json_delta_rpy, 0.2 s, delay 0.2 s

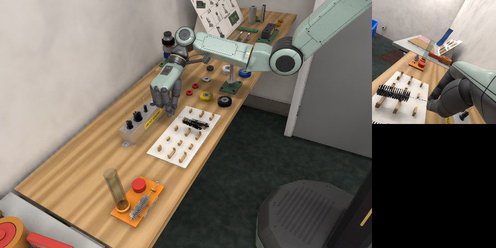R 534 405 78, -18 26 -95, -6 96 27, 0, tips 19 46 149, 23 61 150, 8 52 77, -13 50 70. Base. Camera -47 881 684, 54 -51 -67, -73 -68 -7

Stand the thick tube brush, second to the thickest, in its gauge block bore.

{"arm": {"position": {"x": 9.8, "y": -2.5, "z": 25.4}, "rotation": {"roll": 1.3, "pitch": -7.6, "yaw": -1.1}, "middle": {"middle_x": 0.1, "middle_y": 1.3, "middle_z": -0.1}, "ring": {"ring_x": 0.0, "ring_y": 2.2, "ring_z": -2.0}}}
